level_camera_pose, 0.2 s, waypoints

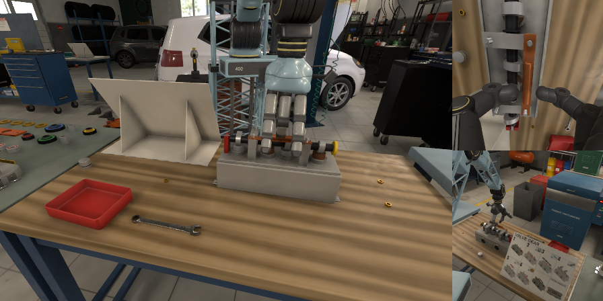R 137 218 513, -1 100 1, -21 1 -98, 24, tips 0 -25 158, 30 125 157, 0 22 160, -30 125 157. Base. Camera 394, 0 47 88, 100 0 0
R534554378499600501479501402024t500500500i500500500m500500500r500500500 B500500500

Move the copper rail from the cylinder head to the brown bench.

R534557378499600501479501402024
